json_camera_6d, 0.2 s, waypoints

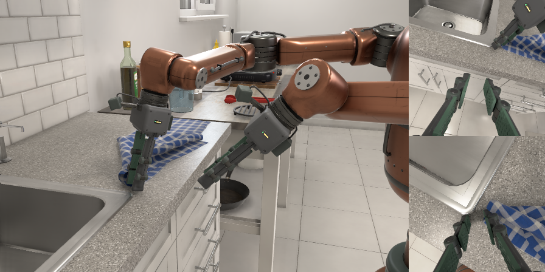R -160 100 891, -25 95 20, -48 -30 83, 30. L 15 76 764, -68 61 41, 28 -30 91, 31. Camera 555, 0 -95 -31
{"right": {"position": [-0.160, 0.100, 0.891], "rotation": [-0.844, -0.106, -0.526, -0.477, -0.301, 0.826], "gripper": 0.030}, "left": {"position": [0.015, 0.076, 0.764], "rotation": [-0.681, -0.731, -0.037, 0.275, -0.303, 0.912], "gripper": 0.031}}

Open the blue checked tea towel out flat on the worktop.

{"right": {"position": [-0.149, 0.105, 0.873], "rotation": [-0.843, -0.105, -0.527, -0.478, -0.302, 0.825], "gripper": 0.030}, "left": {"position": [0.015, 0.076, 0.764], "rotation": [-0.683, -0.730, -0.035, 0.276, -0.302, 0.912], "gripper": 0.031}}
